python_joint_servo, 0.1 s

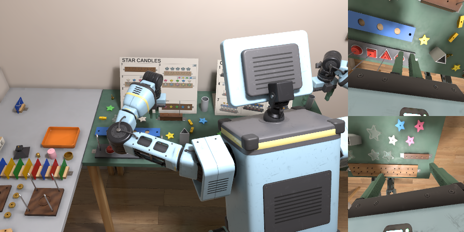R joints 137 81 -80 126 -70 111 -130, 351 -378 253, -1 0 -100, 0 -100 0, 110. L joints 116 59 -76 99 90 -102 25, 515 352 160, 0 0 -100, -26 -97 0, 15. Torso joints 382. Base. Camera -543 535 1164, 70 -19 -68, -24 -97 1
right.servo_j([2.388, 1.405, -1.390, 2.200, -1.219, 1.937, -2.275])
right.gripper.move(0.110)
left.servo_j([2.018, 1.027, -1.331, 1.729, 1.572, -1.772, 0.439])
left.gripper.move(0.015)
torso.move(0.382)
base.move(0.000, 0.000, 0.000)

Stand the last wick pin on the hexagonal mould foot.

left.servo_j([2.027, 0.881, -1.345, 1.633, 1.549, -1.761, 0.486])
left.gripper.move(0.018)
